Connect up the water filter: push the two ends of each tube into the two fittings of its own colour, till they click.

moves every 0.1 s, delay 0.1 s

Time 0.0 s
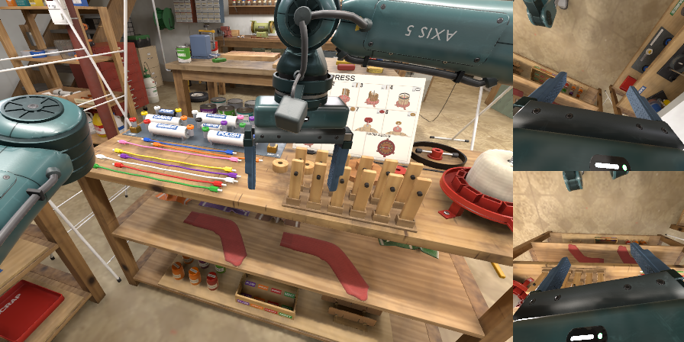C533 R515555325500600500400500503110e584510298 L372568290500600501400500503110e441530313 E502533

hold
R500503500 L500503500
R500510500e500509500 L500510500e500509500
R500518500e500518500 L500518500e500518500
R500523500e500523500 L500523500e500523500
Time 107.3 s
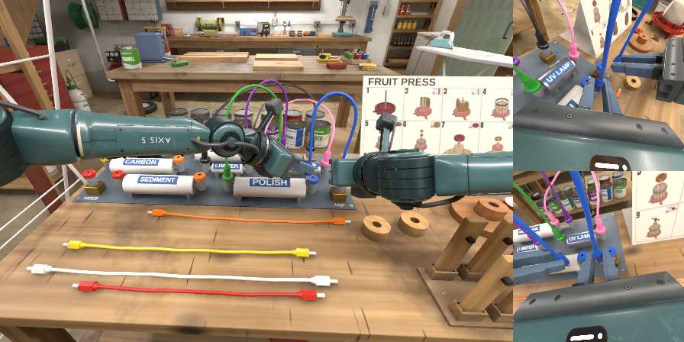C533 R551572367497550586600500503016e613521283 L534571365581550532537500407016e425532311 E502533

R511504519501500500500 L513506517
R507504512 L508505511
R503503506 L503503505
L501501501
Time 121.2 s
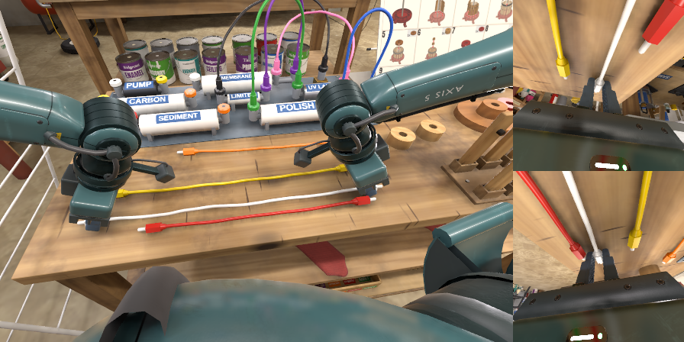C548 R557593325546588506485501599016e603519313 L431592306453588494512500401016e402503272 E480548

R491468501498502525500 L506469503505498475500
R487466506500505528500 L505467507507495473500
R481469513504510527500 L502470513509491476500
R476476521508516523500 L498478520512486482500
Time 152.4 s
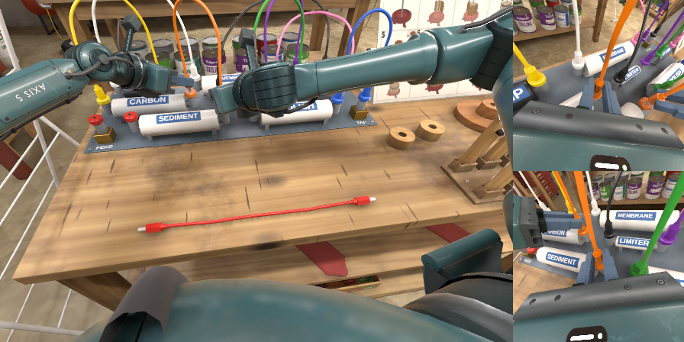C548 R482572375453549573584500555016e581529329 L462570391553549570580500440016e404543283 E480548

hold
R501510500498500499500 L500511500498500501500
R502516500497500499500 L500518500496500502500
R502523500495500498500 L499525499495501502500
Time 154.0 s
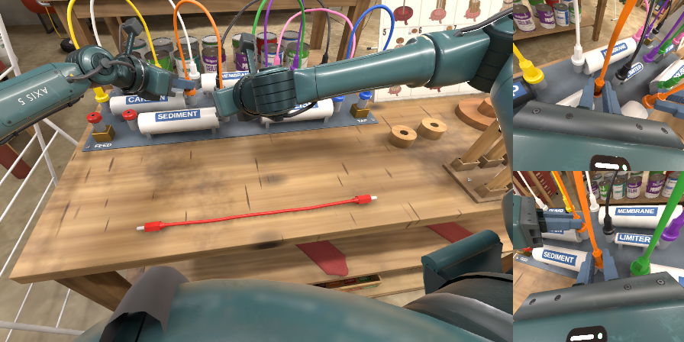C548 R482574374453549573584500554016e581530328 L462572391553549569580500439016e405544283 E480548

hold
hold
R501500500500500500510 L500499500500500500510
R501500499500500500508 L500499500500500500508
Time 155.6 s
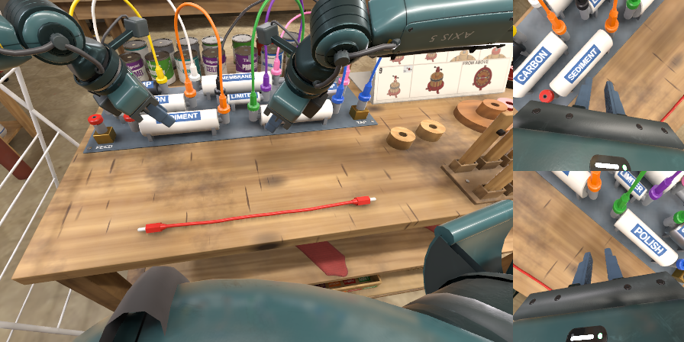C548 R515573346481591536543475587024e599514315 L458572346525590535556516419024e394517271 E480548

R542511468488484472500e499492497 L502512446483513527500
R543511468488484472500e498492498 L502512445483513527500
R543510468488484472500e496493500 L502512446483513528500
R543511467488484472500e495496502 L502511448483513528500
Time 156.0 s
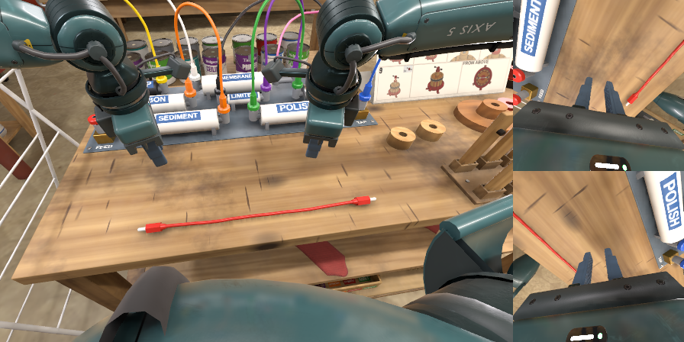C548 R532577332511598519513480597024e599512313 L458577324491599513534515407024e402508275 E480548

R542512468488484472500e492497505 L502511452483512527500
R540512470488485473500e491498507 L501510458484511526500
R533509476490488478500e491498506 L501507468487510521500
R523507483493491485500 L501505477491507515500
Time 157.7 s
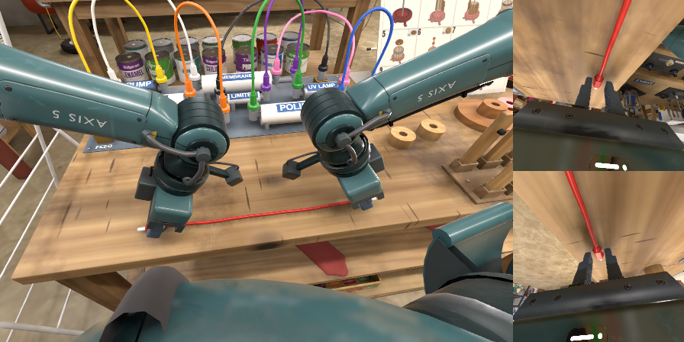C548 R551593318549587508484500599024e592516320 L458592302450587494512500401024e422510286 E480548

R500504500 L500504500
hold
hold
hold
R500502500500500500476 L500500501500500500476
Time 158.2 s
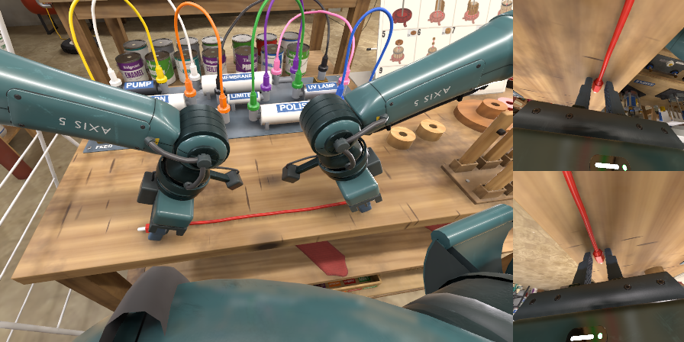C548 R551593318549587508484500599024e592516320 L458593302450587494512500401024e422511286 E480548

hold
hold
R500502501
R500500501500500502500 L501498500500500499500
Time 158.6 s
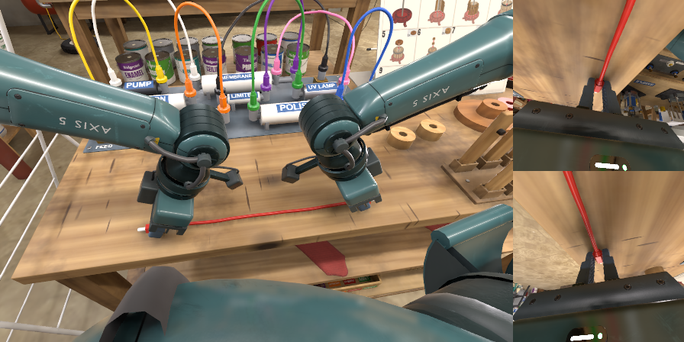C548 R551593318550586508484500599016e592516320 L458593302450587494512500401016e422511286 E480548

R499497501499500504500 L501495500500500496500
R497488500498500510500 L503487501501500490500
R494476499497500519500 L504477501503499481500e465487479
R489467500497501525500 L505469502505499475500e454489471
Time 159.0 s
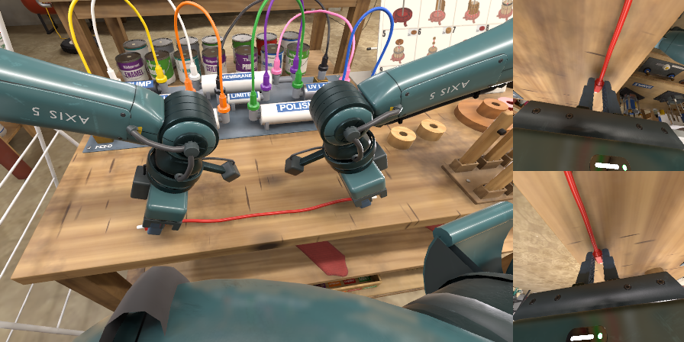C548 R550589317536593506484500599016e602517313 L459588302463593495513500401016e414508281 E480548

R483463502498503527500 L502467505506497473500e449496466
R474462506500506526500 L496471509507495476500
R464465510503510523500 L489478513508491480500
R457467514505512520500e493484502 L484483516510489484500
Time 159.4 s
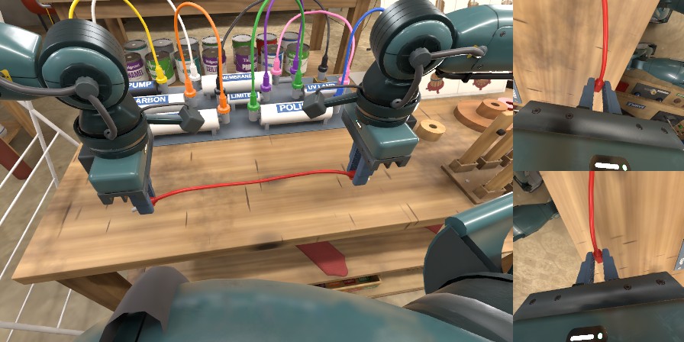C548 R539573320500600505493495600016e613520303 L458576306497600504521505402016e394508268 E480548

R453468515506513518500 L480486517510488485500
R452467515506514518500 L480487517510488486500
R452468515506514518500 L480487518510487486500
R452471516506514519500 L481487519510487486500
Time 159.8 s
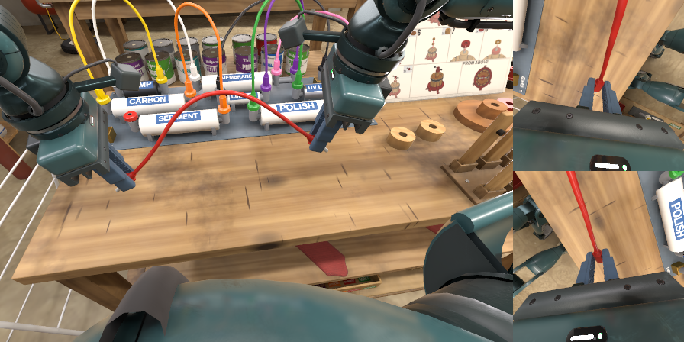C548 R520560326477596516515487598016e606511306 L450570313516597520539512409016e382513255 E480548

R450476516507514520500 L480488518510487486500
R448482517507515520500e478483511 L481491518511487486500
R446489519507516521500e474483513 L483494518511487487500
R445494520508517522500 L483496518510487486500
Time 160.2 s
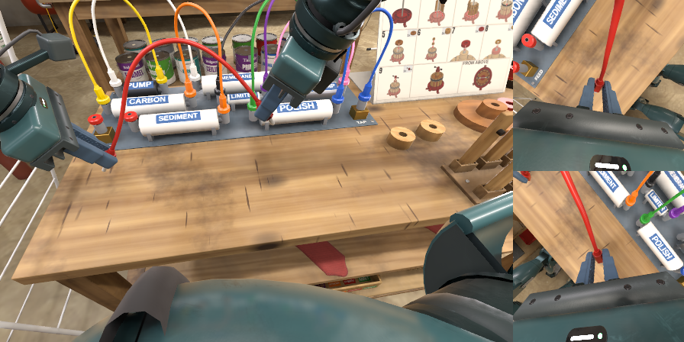C548 R498552333456584532540486591016e597505312 L443566321530587538558515420016e375519244 E480548

R445497519508517522500 L483497519510487486500
R444498518508516521500 L483497519511487486500
R446501516507514519500 L484498518510488487500
R447507514505511516500e448504522 L484498518510488487500
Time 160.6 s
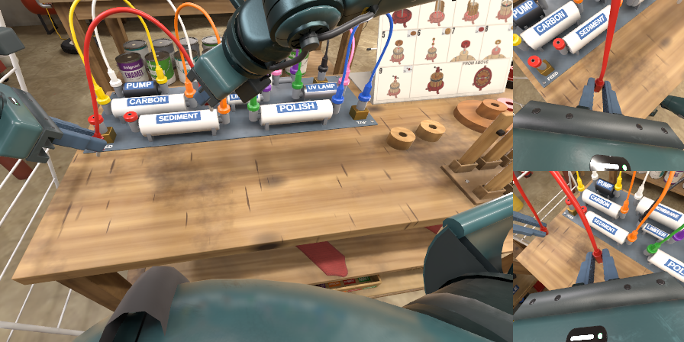C548 R475551341444564552563492577016e579501320 L436565329539573556574511434016e371525236 E480548

R448513511504508511500e444508520 L482498519510488487500
R450518510503505507500e445512517 L480499518509489488500
R451520509502504505500e446517514 L477500519507491490500
R452522509502504504500e447519510 L474501519506493492500
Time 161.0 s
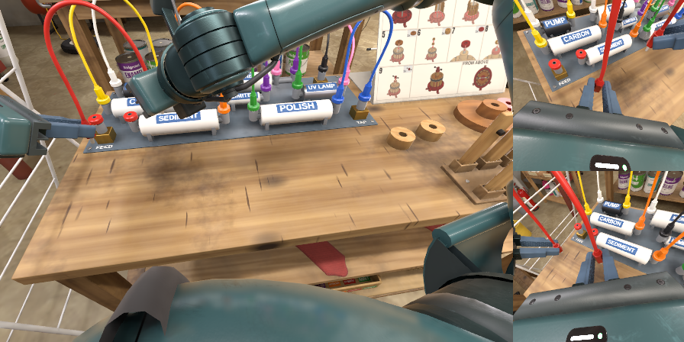C548 R454557345441555559570498571016e556506327 L428564337541558570585504447016e370530232 E480548

R451522508502503504500e448521506 L471501519505494494500
R458519507502503503500e456519502 L475501516504495496500
R468514506502502503500e467516500 L481501513503497497500
R480509504 L488501508502498498500
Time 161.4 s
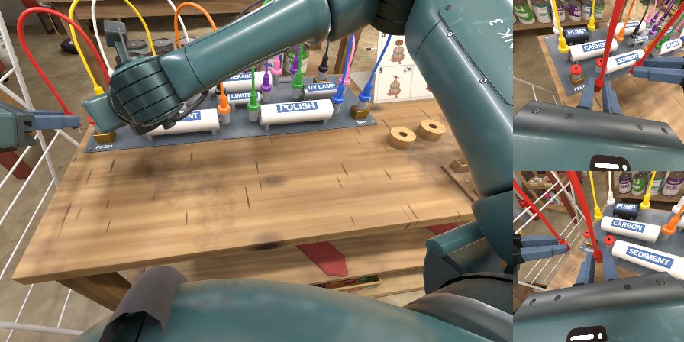C548 R436564348441551563573500568016e538513329 L418564344540551576589501454016e369533231 E480548

R492504503 L495500503
R498502501 L499500501
hold
hold
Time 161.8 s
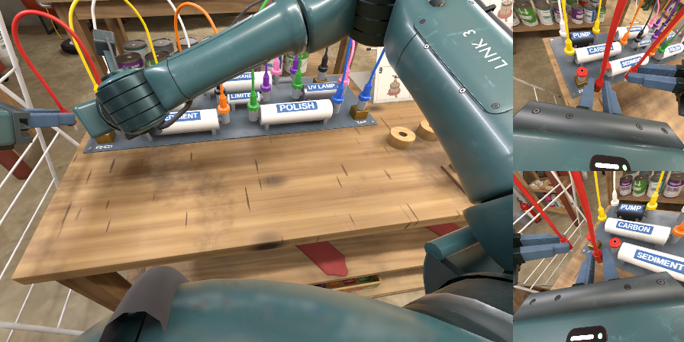C548 R433565349441550563573500568016e535515329 L416564345539550577589500454016e369533231 E480548

R501500500500501500500
hold
R500500500
R499500503 L500500502
R499500507 L499500507
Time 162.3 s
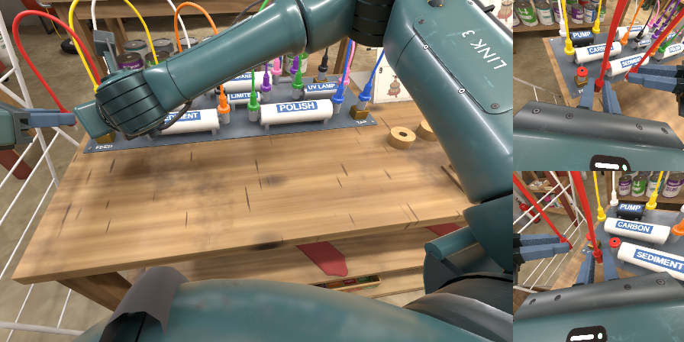C548 R433565349441550564574500568016e535515329 L416564345539550577589500454016e369533232 E480548

R498501515 L498501515
R496502526 L497501525
R495503532e499504501 L497502532e508500528
R495503532 L497504532e509502529
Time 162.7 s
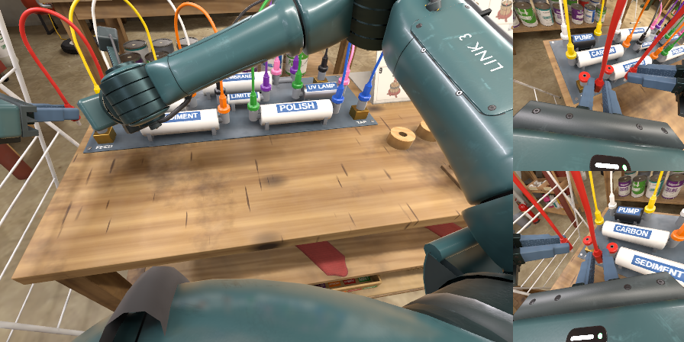C548 R432566357441550564574500568016e535517329 L416564353540550577589500454016e371534240 E480548

R495503526 L497504526e508504523
R497505518 L497505518e506504516
R498504509 L498504510e503503507
R499501503 Le501500502
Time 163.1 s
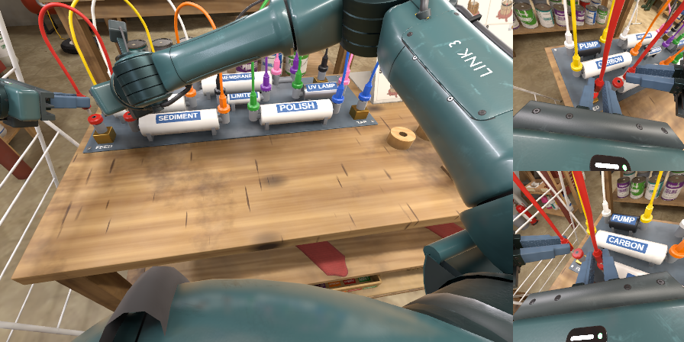C548 R431568366441550564574500568016e534518329 L415566363539550577589500454016e374535247 E480548

hold
R500500500 L500500500
hold
hold
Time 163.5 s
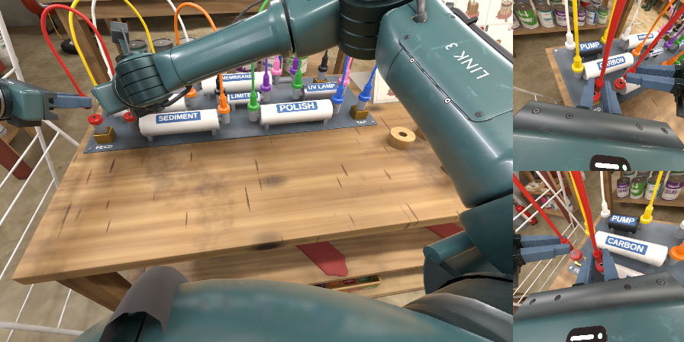C548 R430568367441550564574500568016e534519329 L414567363539550577589500455016e374535247 E480548

hold
R500503499 L499503499
R501506499 L497506499
R500508500 L498508500
R499507501499500499500 L500507501
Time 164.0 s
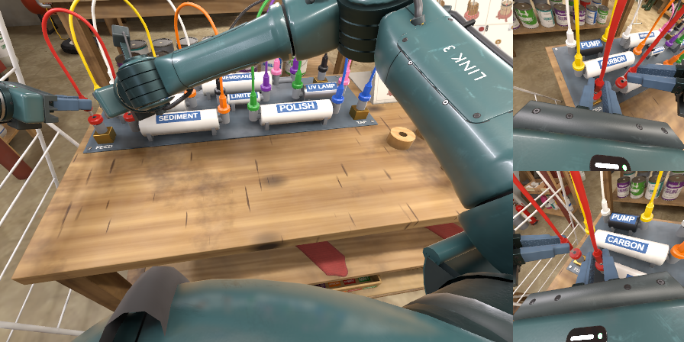C548 R431570367441550564574500568016e534520330 L414569363539550577589500454016e374536247 E480548

R498507501 L501507501
R499506500 L501506500499500500500
L500506500
hold
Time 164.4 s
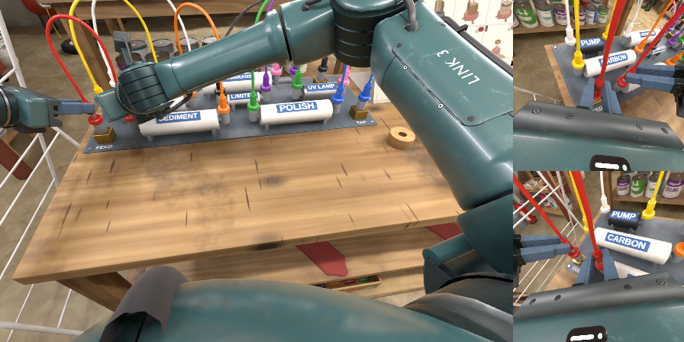C548 R430572367441550564574500568016e533521330 L414570363539550577589500455016e374537248 E480548

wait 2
R501510500498500499500 L499510499498500500500
R501517500498500498500 L499517499497500501500
R501523500496500497500 L499525498495501501500
R501527500495500496500 L499530498493501501500
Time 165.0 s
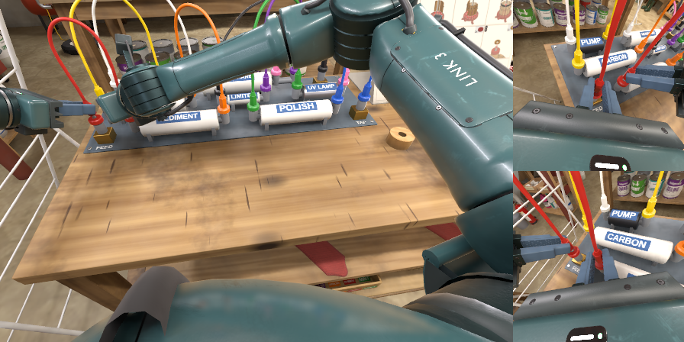C547 R430573367441550564573500568016e533523331 L414572364539550577589500455016e374538249 E480548

R501533500494500495500 L499536497491501502500
R502536500494500494500e492507499 L498540497490501502500
R502533500e494506499 L498537497
R502530500 L498533497492500501500
